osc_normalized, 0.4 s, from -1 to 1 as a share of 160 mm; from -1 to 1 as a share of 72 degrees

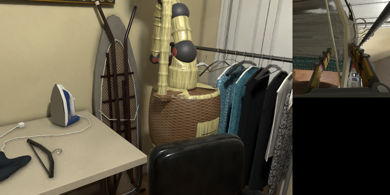R 247 -316 340, -73 -66 -15, -11 -10 99, 59. Camera -987 1000 699, 76 -57 -32, -59 -81 4

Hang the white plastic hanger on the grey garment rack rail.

[0.020, -0.057, -0.008, 0.000, 0.000, 0.000, 0.24]
